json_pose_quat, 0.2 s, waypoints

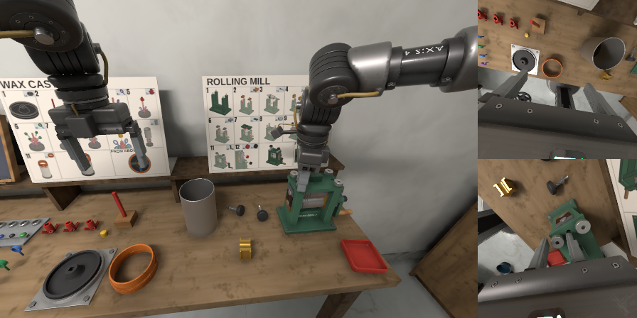R 508 -218 186, 0 0 -100, 94 -34 0, 34. L 486 227 292, 0 0 -100, 0 -100 0, 110. Base. Camera 140 -8 497, 85 -8 -52, -10 -100 0
{"right": {"position": [0.508, -0.218, 0.186], "rotation": [0.001, 0.818, 0.575, -0.001], "gripper": 0.034}, "left": {"position": [0.486, 0.227, 0.292], "rotation": [0.000, 1.000, 0.000, 0.000], "gripper": 0.110}, "base": [0.000, 0.000, 0.000]}

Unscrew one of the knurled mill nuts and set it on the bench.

{"right": {"position": [0.509, -0.218, 0.187], "rotation": [0.001, 0.907, 0.420, -0.001], "gripper": 0.012}, "left": {"position": [0.486, 0.227, 0.293]}}
